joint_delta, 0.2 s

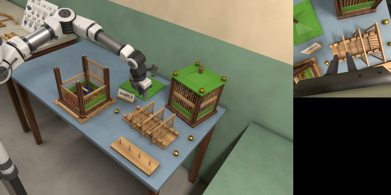R joints -7 106 106 92 88 70 -77, 735 -337 180, 25 -3 -97, -14 -99 -1, 24. Torso joints 675. Base. Camera 14 -886 889, 63 46 -63, 63 -77 7

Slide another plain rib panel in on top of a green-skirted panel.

R539473527468525491446500 B500500500
